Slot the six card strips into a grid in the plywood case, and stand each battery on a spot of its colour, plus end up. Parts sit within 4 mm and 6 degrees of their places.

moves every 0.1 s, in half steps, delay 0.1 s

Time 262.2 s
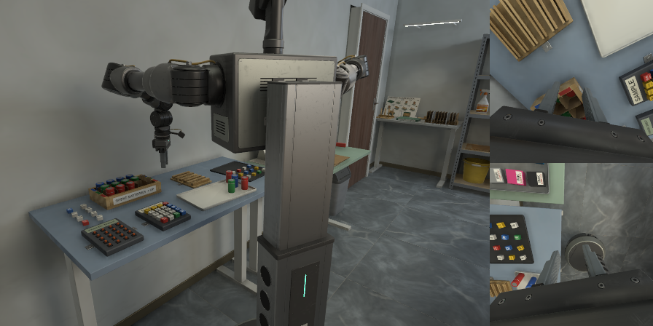C518 R571585617499600500592500460042e627496607 L414605577499600500507500400042e391509530

L620500492
L620500492
L618500493e558506550
L619500494e565506552
L618500493e572502552
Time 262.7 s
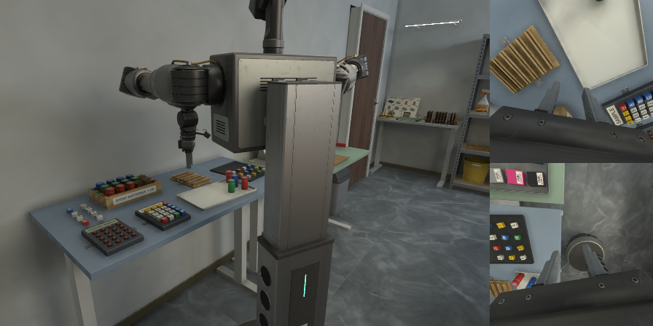C518 R571585617500600500592500460042e627495607 L443605576499600500507500400042e403511542

L620502492e583492556
L618502493e590486554
L618506493
L611516495
L600536494
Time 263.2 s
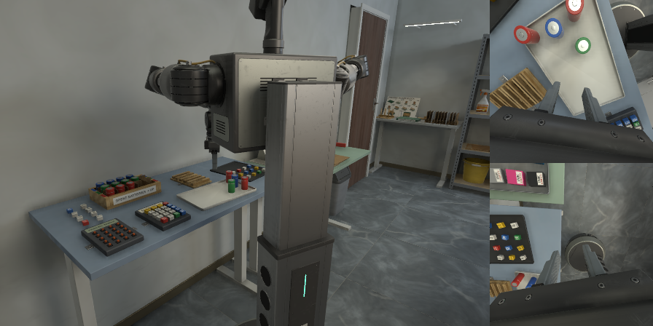C518 R571585617499600500592500460042e627496607 L472606575499600500507500400042e425512555

L575546494
L543550497
L517540499
L503522499
hold
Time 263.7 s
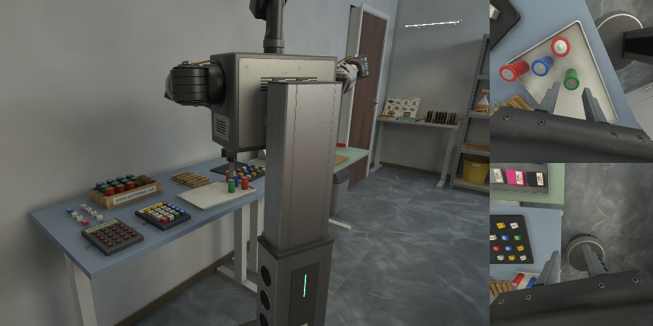C518 R571585617499600500592500460042e627496607 L486617575500600500507500400042e435521558

hold
hold
L500512500
L500526500
L500534500
